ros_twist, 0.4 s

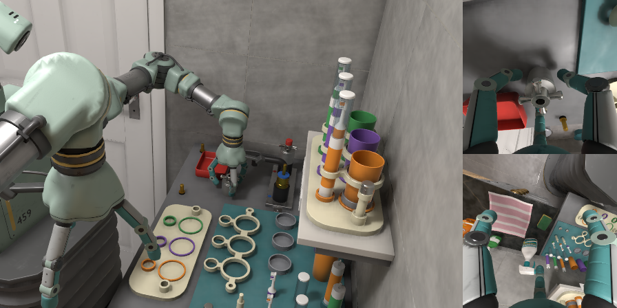R 360 -162 396, 0 0 -100, 0 100 0, 142, tips 0 -82 147, 71 41 147, -71 41 147. L 299 545 31, 0 0 -100, 54 -84 0, 65, tips 0 41 147, 35 -21 147, -35 -20 146. Base. Camera 669 -507 841, -28 80 -53, 93 37 7

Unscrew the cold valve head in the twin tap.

right_twist: {linear: {x: 0.000, y: 0.000, z: 0.000}, angular: {x: 0.00, y: 0.00, z: 0.00}}
right_gripper: {position: 0.142}
right_thumb: {thumb_x: 0.000, thumb_y: 0.000, thumb_z: 0.000}
right_index: {index_x: 0.000, index_y: 0.000, index_z: 0.000}
right_middle: {middle_x: 0.000, middle_y: 0.000, middle_z: 0.000}
left_twist: {linear: {x: 0.002, y: -0.001, z: 0.110}, angular: {x: 0.00, y: 0.00, z: -0.02}}
left_gripper: {position: 0.066}
left_thumb: {thumb_x: 0.000, thumb_y: 0.000, thumb_z: 0.000}
left_index: {index_x: 0.000, index_y: 0.000, index_z: 0.000}
left_middle: {middle_x: 0.000, middle_y: 0.000, middle_z: 0.000}
cmd_vel: {linear: {x: 0.000, y: 0.000}, angular: {z: 0.000}}
